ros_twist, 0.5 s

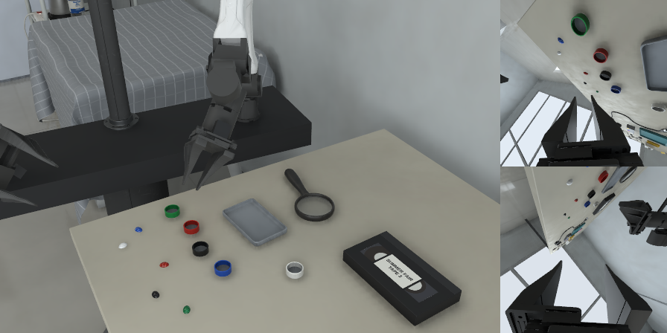R 333 -198 165, 76 63 -18, -37 64 67, 75. L 375 67 118, 47 -58 -67, 30 82 -49, 26. Camera 1247 -135 727, -79 29 -55, 37 93 -4

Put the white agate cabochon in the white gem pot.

right_twist: {linear: {x: 0.000, y: 0.000, z: 0.000}, angular: {x: 0.00, y: 0.00, z: 0.00}}
right_gripper: {position: 0.075}
left_twist: {linear: {x: -0.013, y: -0.165, z: -0.047}, angular: {x: 0.35, y: -0.44, z: -0.93}}
left_gripper: {position: 0.026}
